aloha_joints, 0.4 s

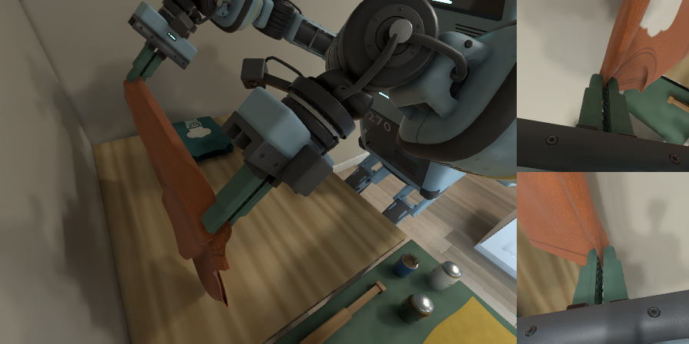R joints 142 20 -94 57 -100 65 -55, 775 -165 333, 71 6 -70, 70 6 71, 4. L joints 141 29 -89 71 70 -74 -41, 741 217 334, 71 5 -70, -69 -6 -72, 4. Torso joints 353. Base. Camera 784 356 536, -38 -63 -68, -89 45 8
[2.459, 0.509, -1.552, 1.240, 1.216, -1.298, -0.718, 0.03, 2.481, 0.348, -1.642, 0.989, -1.743, 1.140, -0.953, 0.03, 0.353, 0.000, 0.000, 0.000]

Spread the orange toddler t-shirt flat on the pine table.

[2.449, 0.500, -1.551, 1.214, 1.171, -1.248, -0.717, 0.01, 2.473, 0.333, -1.644, 0.961, -1.784, 1.078, -0.947, 0.01, 0.353, 0.000, 0.000, 0.000]
